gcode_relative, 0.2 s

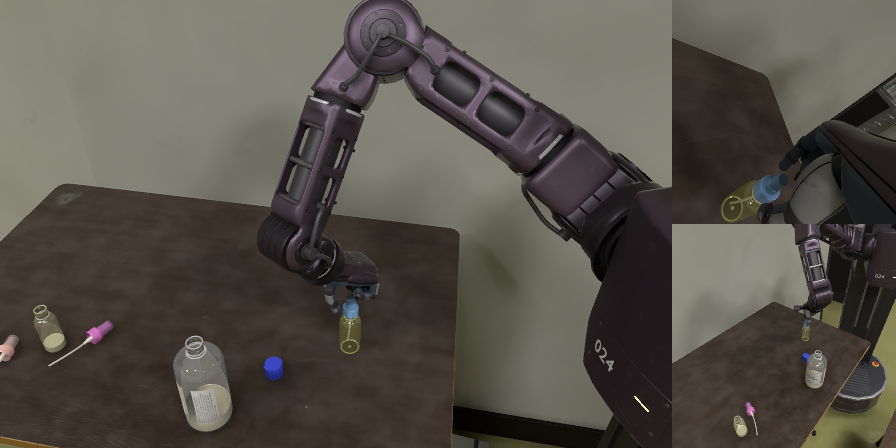R 327 -309 109, -3 -3 -100, -94 -34 4, 22, tips 12 15 104, 13 64 105, 5 36 62, -9 34 55, -18 33 49. Camera 495 290 731, -19 -77 -61, -97 24 0

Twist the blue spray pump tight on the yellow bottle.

G91 G1 X0.0 Y0.0 Z0.0 A0.0 B0.0 C0.0 S22.3
